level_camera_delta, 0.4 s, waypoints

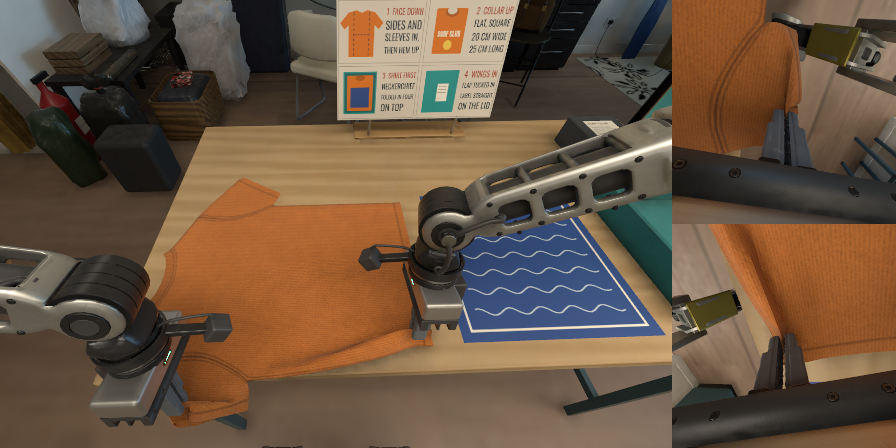R 130 464 174, 1 97 -26, -3 26 97, 5. L -213 454 72, 0 97 -25, 3 -25 -97, 3. Base. Head 0 50. Camera 1297, 0 77 64, 100 0 0

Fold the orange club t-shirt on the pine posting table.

R500500497500500500502 L500499497499500500497 B500500500 E500501
